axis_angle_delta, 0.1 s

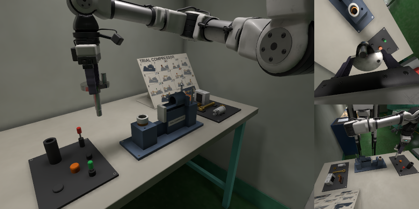R 647 261 241, 0 1 -100, -91 41 0, 81. Base. Camera 123 402 382, 75 -54 -38, -59 -81 -2

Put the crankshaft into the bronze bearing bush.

position: -1.5 -4.6 0.9; rotation: -0.03 0.00 1.00 10.0; gripper: 6.9
